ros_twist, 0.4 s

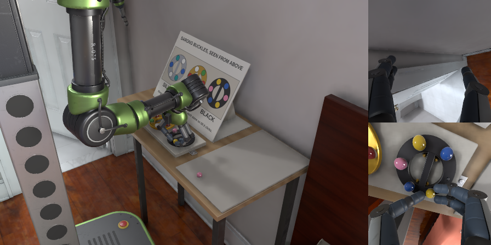R 319 -87 25, 0 0 -100, 52 -85 0, 15, tips 0 -17 129, 12 15 131, -12 15 130. L 452 762 259, 41 63 -66, -16 -66 -73, 126, tips 0 75 145, 12 -74 147, -12 -74 147. Base. Camera -102 -991 749, 38 75 -54, 89 -45 -1

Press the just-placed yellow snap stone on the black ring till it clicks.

right_twist: {linear: {x: 0.018, y: -0.031, z: 0.035}, angular: {x: 0.00, y: 0.00, z: 0.00}}
right_gripper: {position: 0.016}
right_thumb: {thumb_x: 0.000, thumb_y: 0.000, thumb_z: 0.000}
right_index: {index_x: 0.000, index_y: 0.000, index_z: 0.000}
right_middle: {middle_x: 0.000, middle_y: 0.002, middle_z: 0.000}
left_twist: {linear: {x: 0.000, y: 0.000, z: 0.000}, angular: {x: 0.00, y: 0.00, z: 0.00}}
left_gripper: {position: 0.126}
left_thumb: {thumb_x: 0.000, thumb_y: 0.000, thumb_z: 0.000}
left_index: {index_x: 0.000, index_y: 0.000, index_z: 0.000}
left_middle: {middle_x: 0.000, middle_y: 0.000, middle_z: 0.000}
cmd_vel: {linear: {x: 0.000, y: 0.000}, angular: {z: 0.000}}
